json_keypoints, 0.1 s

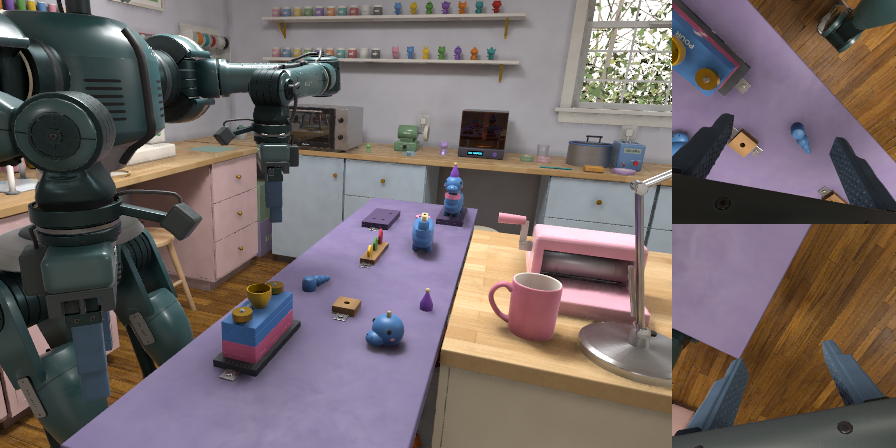R 403 -381 959, 1 -1 -100, 68 -74 1, 70. L 351 79 988, 0 1 -100, -53 85 1, 90. Base. Camera 732 -670 1212, -31 90 -29, 94 34 3
{"right": {"points": [402.6, -380.3, 1078.7, 372.9, -347.9, 958.4, 433.8, -414.0, 959.1]}, "left": {"points": [350.3, 77.9, 1108.3, 321.6, 125.7, 988.6, 380.0, 32.2, 988.0]}, "base": [0.0, 0.0, 0.000]}

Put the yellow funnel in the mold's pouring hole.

{"right": {"points": [402.8, -380.6, 1079.3, 373.2, -348.1, 959.0, 434.1, -414.2, 959.7]}, "left": {"points": [351.8, 78.5, 1109.2, 322.0, 126.6, 989.9, 380.6, 33.3, 988.5]}, "base": [-0.1, 0.0, 0.000]}
